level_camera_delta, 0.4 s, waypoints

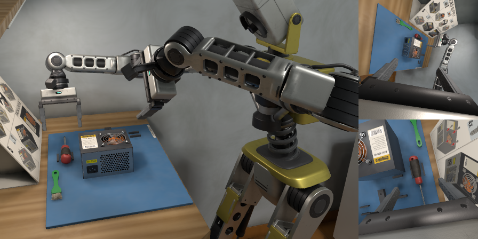R -374 513 1121, 12 92 -37, -96 1 -28, 100. L -85 283 807, -47 64 60, -19 -74 64, 100. Base. Camera 612, 1 40 92, 100 -2 0

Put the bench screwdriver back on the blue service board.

R498478506500500500500 L500500500500500500500 B500500500
